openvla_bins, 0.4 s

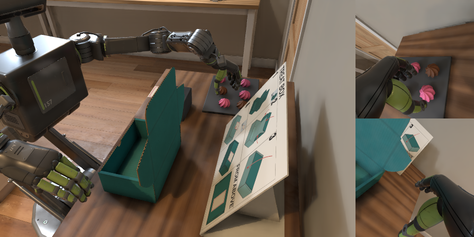R -235 141 569, 26 78 58, 96 -11 -27, 96, tips 15 -12 123, 21 106 124, 4 106 125, -13 107 122, -28 104 102. L 179 -107 1016, 5 79 61, -91 29 -31, 60, tips 15 -10 124, 21 -84 126, 4 -85 125, -12 -85 122, -27 -87 109. Base. Camera 636, -5 -78 -62

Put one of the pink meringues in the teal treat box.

128 128 128 128 128 128 255 128 128 128 128 128 128 128 128 128 128 128 128 128 128 128 128 152 150 128 128 126 133 128 124 128 128 132 128 128 131 128 128 132 128 128 132 128 128 128 128
